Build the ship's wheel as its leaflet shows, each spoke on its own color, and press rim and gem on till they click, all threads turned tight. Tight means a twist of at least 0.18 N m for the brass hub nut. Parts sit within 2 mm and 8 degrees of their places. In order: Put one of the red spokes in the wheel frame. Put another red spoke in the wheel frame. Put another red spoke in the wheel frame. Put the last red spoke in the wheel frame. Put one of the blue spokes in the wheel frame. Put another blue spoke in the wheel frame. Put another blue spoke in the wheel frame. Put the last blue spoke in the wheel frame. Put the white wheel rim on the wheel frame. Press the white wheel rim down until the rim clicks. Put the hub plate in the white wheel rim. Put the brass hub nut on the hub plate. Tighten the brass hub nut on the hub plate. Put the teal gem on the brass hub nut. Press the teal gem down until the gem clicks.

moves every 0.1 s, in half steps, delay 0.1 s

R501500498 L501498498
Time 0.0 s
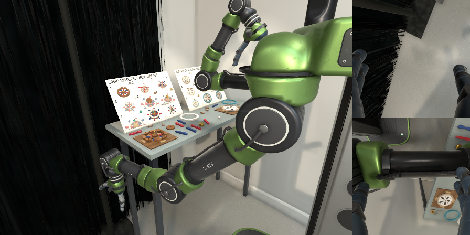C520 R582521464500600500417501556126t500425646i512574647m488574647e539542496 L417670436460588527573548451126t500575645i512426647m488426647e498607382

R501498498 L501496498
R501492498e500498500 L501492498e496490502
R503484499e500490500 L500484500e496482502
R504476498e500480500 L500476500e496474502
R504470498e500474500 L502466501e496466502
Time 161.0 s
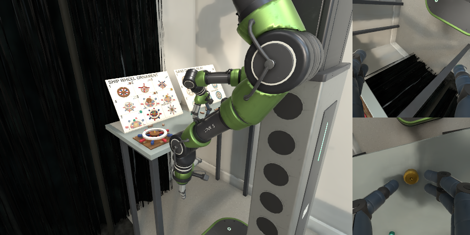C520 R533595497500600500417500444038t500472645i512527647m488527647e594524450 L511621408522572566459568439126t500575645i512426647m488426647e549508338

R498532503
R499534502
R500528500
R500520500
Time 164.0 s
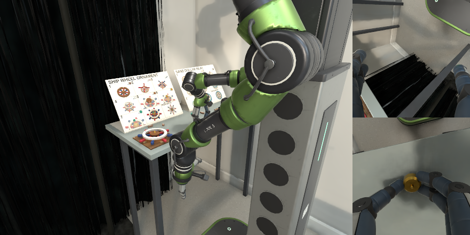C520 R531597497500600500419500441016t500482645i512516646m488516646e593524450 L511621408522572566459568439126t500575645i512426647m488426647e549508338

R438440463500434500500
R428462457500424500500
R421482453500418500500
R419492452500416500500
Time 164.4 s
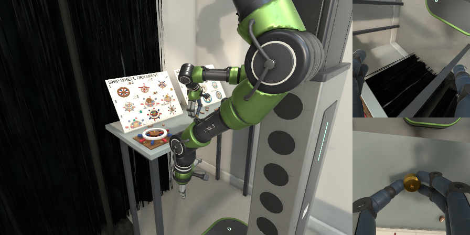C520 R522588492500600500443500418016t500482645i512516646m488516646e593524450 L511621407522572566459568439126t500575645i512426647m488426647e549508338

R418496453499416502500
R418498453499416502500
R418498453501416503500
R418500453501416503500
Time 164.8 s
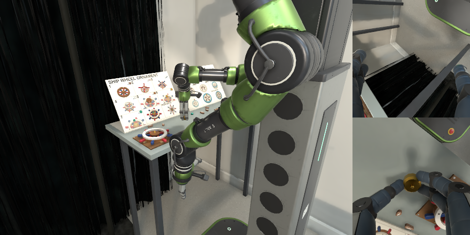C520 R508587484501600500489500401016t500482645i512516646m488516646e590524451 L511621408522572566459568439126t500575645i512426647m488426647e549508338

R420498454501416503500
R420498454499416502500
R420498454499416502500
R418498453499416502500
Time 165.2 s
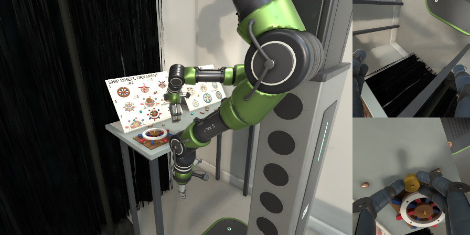C520 R494587476501600500537500407016t500482645i512516646m488516646e586524451 L511621407522572566459568439126t500575645i512426647m488426647e549508338

R418498453499416502500
R420500454499418502500
R429508460501426503500t500509497m500491497
R441516467501438503500
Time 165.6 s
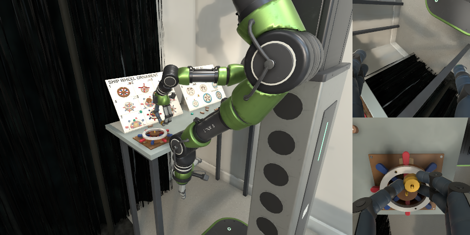C520 R481587469501600500577499436016t500482645i512516646m488516646e579523451 L511621407522572566459568439126t500575645i512426647m488426647e549508338

R458522477499456502500
R474520485499472502500
R488514493
hold
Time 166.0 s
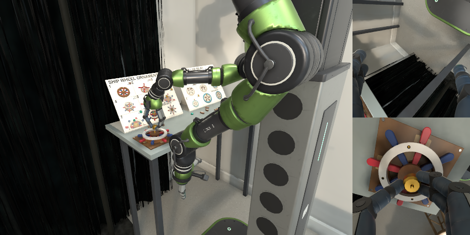C520 R472590464501600501592500461016t500482645i512516646m488516646e573522451 L511621407522572566459568439126t500575645i512426647m488426647e549508338

R500502500499498502500
hold
hold
hold
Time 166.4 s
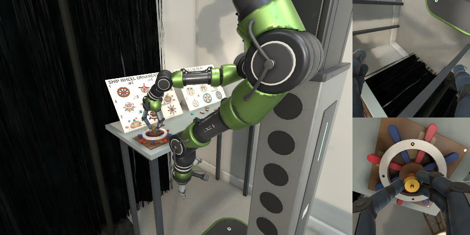C520 R471591464500600500593500464016t500482645i512516646m488516646e573522451 L511621407522572566459568439126t500575645i512426647m488426647e549508338

hold
hold
R503498499
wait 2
R504502500499500497500
R504506500498500496500
R503510502498500496500
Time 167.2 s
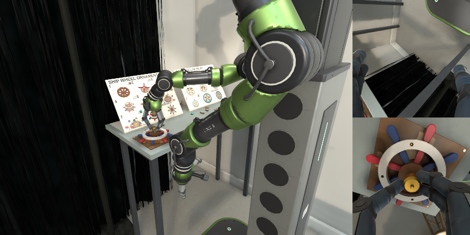C520 R472591464500600500593500464016t500482645i512516646m488516646e573522451 L511621407522572566459568439126t500575645i512426647m488426647e549508338

R503514502
R502514501498500499500
R502514501
R503510499
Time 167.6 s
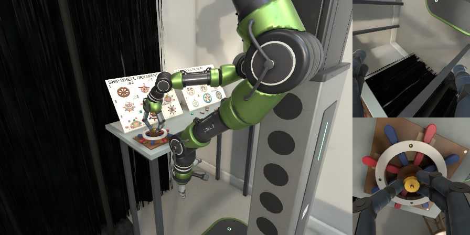C520 R472594464502600499593498464016t500482645i512515646m488516646e572522451 L511621407522572566459568439126t500575645i512426647m488426647e549508338

hold
hold
hold
R502500501500528500500
R502500501500558500500
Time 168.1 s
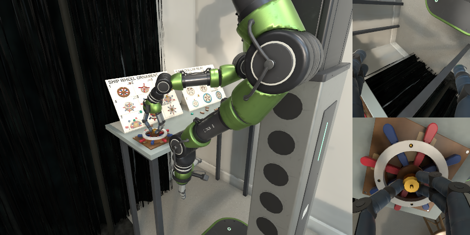C520 R472594464502600499593498464016t500482645i512515646m488515646e571522451 L511621407522572566459568439126t500575645i512426647m488426647e549508338

R503502499500594500500
R504502500500618500500
R504502500500632500500
R503502502501640498500
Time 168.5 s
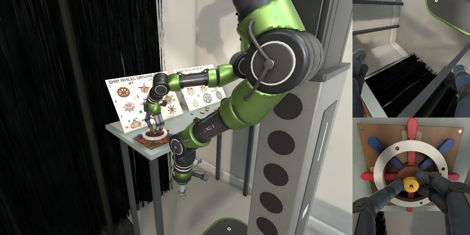C520 R472595464501600497569497427016t500481645i512514646m488515646e567521450 L511621407522572566459568439126t500575645i512426647m488426647e549508338

R503502502501642498500
R504500500501642498500
R504500500501642498500
R504502500499642497500
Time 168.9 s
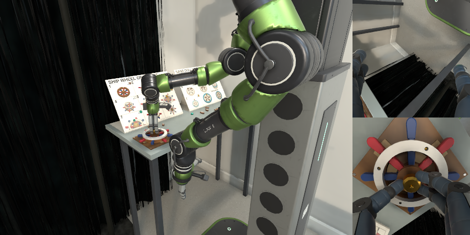C520 R472595464499600497494497400016t500481645i512515646m488515646e555516449 L511621407522572566459568439126t500575645i512426647m488426647e549508338

R504502500499642497500
R504500500499642497500
R504500500499642497500
R504500500497642498500
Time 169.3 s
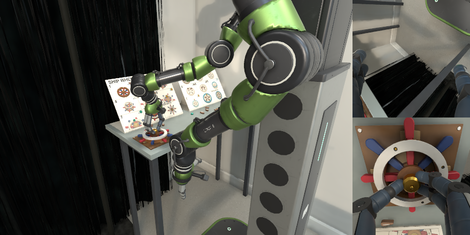C520 R472595464497600499423497436016t500482645i512515646m488515646e541509451 L511621407522572566459568439126t500575645i512426647m488426647e549508338

R504500500497642498500
R503500499496642500500
R503500499496642500500
R503500499496642500500
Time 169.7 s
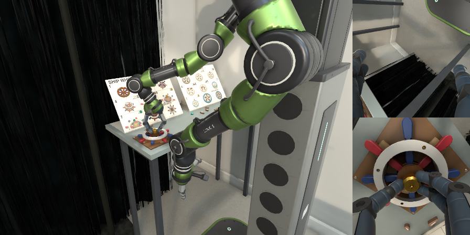C520 R472595464497600502401497512016t500482645i512515646m488515646e535504456 L510621407522572566459568439126t500575645i512426647m488426647e549508338

R503500499496642500500
R503500499497642501500
R503502499497642501500
R503500499496642502500
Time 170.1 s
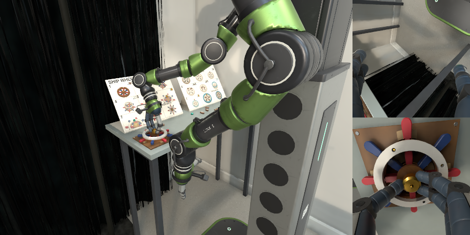C520 R472595464499600503441497581016t500482645i512515646m488515646e541508460 L510621407522572566459568439126t500575645i512426647m488426647e549508338

R503500499496642502500
R502500501498644503500
R502500501498644503500
R502500501498644503500
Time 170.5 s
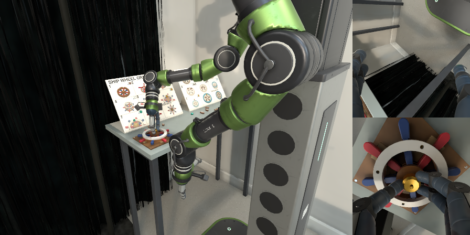C520 R472595463502600503518496598016t500481645i512515646m488514646e555516459 L510621407522572566459568439126t500575645i512426647m488426647e549508338

R502500501498642503500
R502500501500638504500
R502500501500624504500
R500500500500602504500
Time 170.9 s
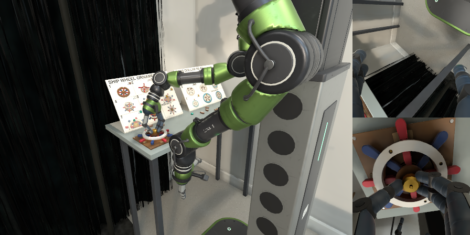C520 R472595464504600501584496554016t500481645i512514646m488514646e567520455 L510621407522572566459568439126t500575645i512426647m488426647e549508338

R500500500500566504500
hold
hold
hold
